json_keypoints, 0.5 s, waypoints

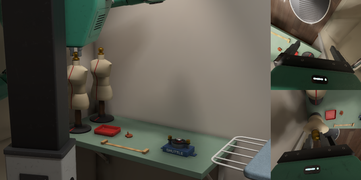R 541 101 359, 0 0 -100, -22 -98 0, 27. L 297 135 198, 0 0 -100, 0 100 0, 110. Base. Camera -1189 -468 659, 95 16 -25, 17 -99 1
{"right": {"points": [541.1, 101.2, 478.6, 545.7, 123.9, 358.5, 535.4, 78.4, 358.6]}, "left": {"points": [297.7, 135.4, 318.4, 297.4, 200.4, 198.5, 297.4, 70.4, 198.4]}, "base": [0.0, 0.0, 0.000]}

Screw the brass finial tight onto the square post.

{"right": {"points": [541.1, 102.2, 478.6, 549.6, 103.7, 358.5, 530.3, 98.4, 358.7]}, "left": {"points": [297.5, 135.5, 318.3, 297.3, 200.6, 198.4, 297.3, 70.6, 198.3]}}
